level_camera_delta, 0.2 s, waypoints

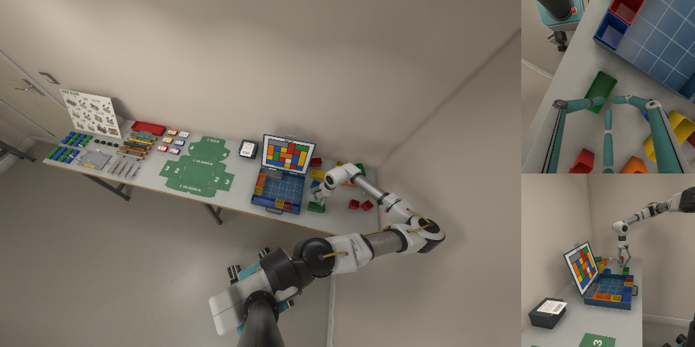R 343 1055 412, 0 100 0, 22 1 98, 18, tips 0 -15 200, 13 8 200, -13 8 199. Base. Head -25 60. Camera 1985, 0 87 49, 100 1 0

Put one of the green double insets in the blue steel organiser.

R501512500500500500501t500500500i500500500m500500500 B500500500
